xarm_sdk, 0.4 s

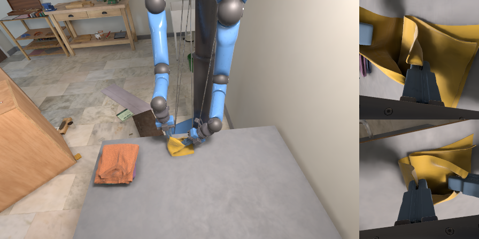R 476 111 883, 1 18 -98, -62 77 13, 2. L 455 194 833, 45 -59 -67, -41 53 -74, 3. Base. Camera 893 529 1643, -53 -42 -73, -57 82 -6
right.set_servo_cartesian([475.8, 111.1, 882.6, 172.3, 7.0, -142.0])
right.set_gripper_position(18)
left.set_servo_cartesian([455.4, 193.6, 833.4, -131.9, -0.2, -142.4])
left.set_gripper_position(26)
base.move(0.0, 0.0, 0.0)

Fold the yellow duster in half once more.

right.set_servo_cartesian([461.6, 126.2, 881.2, 172.2, 7.0, -142.0])
right.set_gripper_position(36)
left.set_servo_cartesian([448.3, 202.1, 821.4, -132.0, -0.3, -142.0])
left.set_gripper_position(44)
